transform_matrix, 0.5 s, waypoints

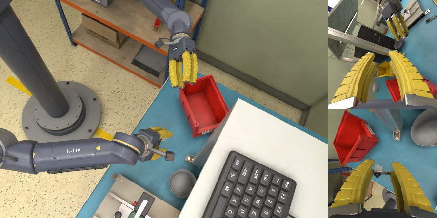R 783 -150 120, 33 53 -78, 1 -83 -56, 45. L 772 28 243, 44 -88 -18, -53 -9 -84, 36. Camera 832 -434 1012, -10 41 -91, 91 40 8
right matrix: 0.943 0.010 0.332 0.783 -0.177 -0.829 0.530 -0.150 0.280 -0.559 -0.781 0.120; gripper: 0.045
left matrix: -0.723 -0.530 0.442 0.772 -0.470 -0.091 -0.878 0.028 0.506 -0.843 -0.184 0.243; gripper: 0.036

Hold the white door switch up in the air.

right matrix: 0.933 -0.283 0.223 0.775 -0.336 -0.462 0.821 -0.069 -0.130 -0.841 -0.526 0.158; gripper: 0.040
left matrix: -0.730 -0.530 0.432 0.771 -0.474 -0.064 -0.878 0.029 0.493 -0.846 -0.204 0.215; gripper: 0.035
